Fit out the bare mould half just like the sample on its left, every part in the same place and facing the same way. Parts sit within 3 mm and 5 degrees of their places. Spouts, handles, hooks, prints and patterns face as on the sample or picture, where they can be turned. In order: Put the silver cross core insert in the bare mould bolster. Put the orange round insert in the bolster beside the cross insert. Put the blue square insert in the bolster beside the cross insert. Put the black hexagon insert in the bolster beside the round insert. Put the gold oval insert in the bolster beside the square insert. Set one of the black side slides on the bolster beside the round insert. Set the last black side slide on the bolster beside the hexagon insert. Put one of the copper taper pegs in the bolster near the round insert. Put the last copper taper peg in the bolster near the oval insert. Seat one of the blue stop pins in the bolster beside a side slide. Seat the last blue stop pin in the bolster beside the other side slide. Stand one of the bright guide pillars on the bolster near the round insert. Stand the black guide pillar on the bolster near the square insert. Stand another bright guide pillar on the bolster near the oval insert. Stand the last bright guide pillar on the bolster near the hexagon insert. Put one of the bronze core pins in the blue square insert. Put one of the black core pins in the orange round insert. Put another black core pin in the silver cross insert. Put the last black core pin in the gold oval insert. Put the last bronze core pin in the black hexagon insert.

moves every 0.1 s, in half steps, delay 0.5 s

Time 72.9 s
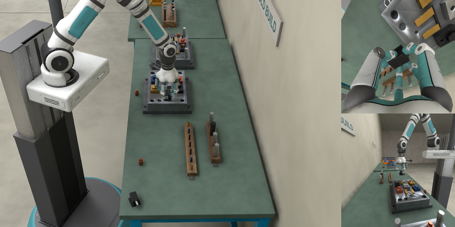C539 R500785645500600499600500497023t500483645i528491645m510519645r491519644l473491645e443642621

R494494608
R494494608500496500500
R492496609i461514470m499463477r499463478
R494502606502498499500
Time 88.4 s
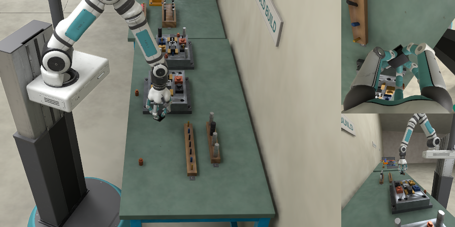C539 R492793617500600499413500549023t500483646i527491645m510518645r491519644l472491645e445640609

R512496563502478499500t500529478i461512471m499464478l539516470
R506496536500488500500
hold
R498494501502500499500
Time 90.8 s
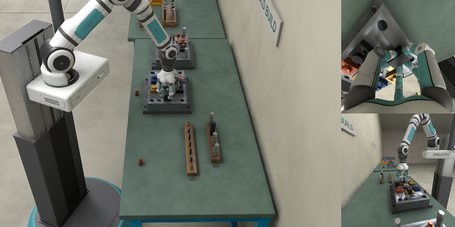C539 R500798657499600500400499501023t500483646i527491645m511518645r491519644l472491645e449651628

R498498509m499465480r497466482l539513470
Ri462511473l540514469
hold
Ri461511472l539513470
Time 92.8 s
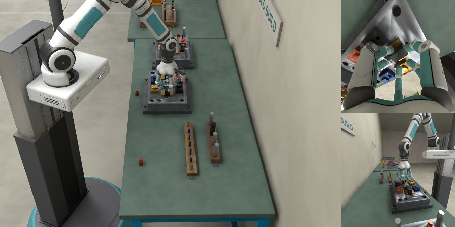C539 R497789667499600500400499503049t500468646i538488646m519526646r481527646l463488646e442645630

R411528539501540502500i497501500l503501500
R424552533500532500500i497501500l503501500
R441572526500522500500
R459584516501512502500
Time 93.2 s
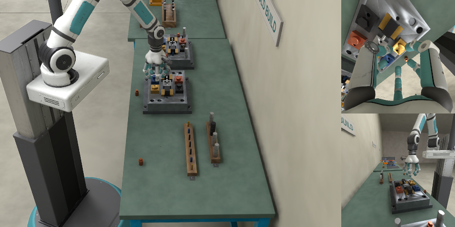C539 R480781674500600500403500526049t500467646i536488647m519526646r481526646l465489647e430638632

R475584507501506502500
R488566501
R496544499
R499520498502500499500
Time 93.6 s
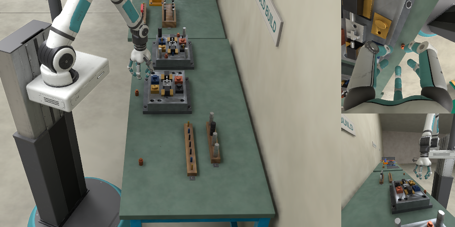C539 R462789682501600500414501550049t500467646i532490646m519526646r481526646l468490647e427642642

R499506496
hold
R498498499
hold
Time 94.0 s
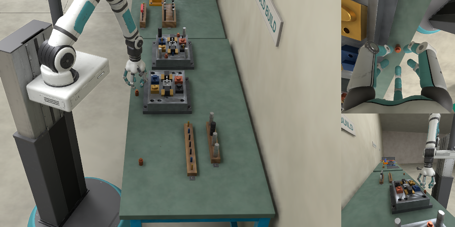C539 R458805685500600499416500554049t500467646i531490646m519526646r481526646l469490646e431652650

hold
hold
R499500498
hold
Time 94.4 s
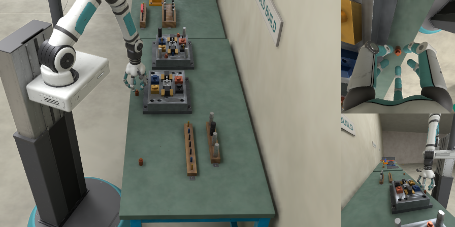C539 R458807684500600500416500554049t500467646i531490646m519526646r481526646l469490646e431652650

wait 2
R499508498t500503500i497501500m498497500r501498500l503501500
R499518498t500504500i496501500m497496500r502497500l505501500
R499524498t500504500i496501500m497496500
R499524498t500504500i496501500m497496500r502497500l505501500
R499522498t500504500i496502500m497496500r502497500l505502500
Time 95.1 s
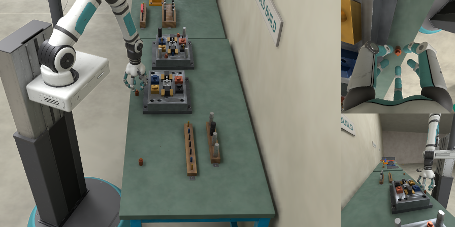C539 R458808684500600500416500554049t500467646i531490646m519526646r481526646l469490646e431652650

R499520496t500504500i496502500m497496500r502497500l505502500
R499516498t500504500i495502500m497496500r502497500l505502500
R498512499t500504500i495501500m497496500r502497500l505502500
Rt500504500i495501500m497496500r502497500l505502500
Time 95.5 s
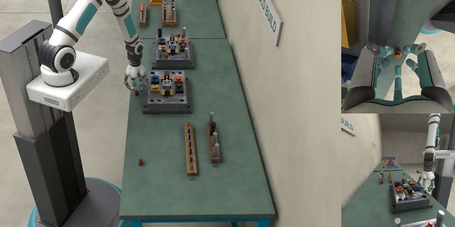C539 R458812684500600500416500554041t500472646i528491646m516522647r483524646l473491647e433656652

Rt500504500i495501500m497496500r502497500l505502500
R499498498t500504500i495502500m497495500r502497500l505502500
Rt500504501i495502500m497495500r503497501l505502500
Rt500504500i495502499m498497499r503497500l501500499
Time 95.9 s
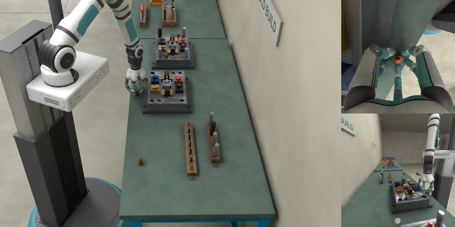C539 R458816684500600500416500554031t500477646i523493647m513518647r485520646l479493647e435659654

Rt500499500i499500500m500499499r503496500
Rt500499499i500500499r503495500l501500499
Rr503496500
Rr502497500
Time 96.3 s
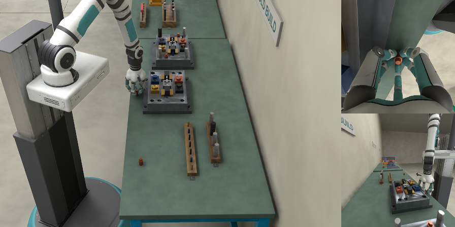C539 R458817684500600500416500554021t500482646i517494647m510513647r487517646l484495647e435659654

Rt500512494i483506490m489486490r509487490l516505490
Rt500523486i469510477m481474477r517476477l530510477
Rt500530479i461513465m476468465r523469465l538512466
R499494498i462512466m477469466r522470467
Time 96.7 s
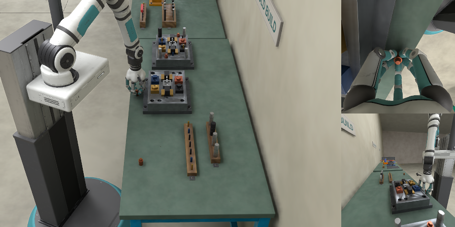C539 R458817684500600500416500554018t500481647i517495647m510513647r490513647l483495647e435659654

R499480498i463512467m478469467
R500462500
R502434501
R510412505
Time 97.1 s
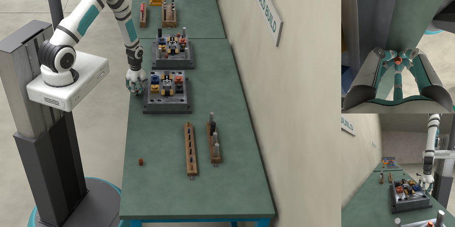C539 R458817684500600500416500554013t500483646i515495646m508511646r492511646l486496646e435659654

R520404513
R532410518500498500500
R550422529500496500500
R568438539500494500500
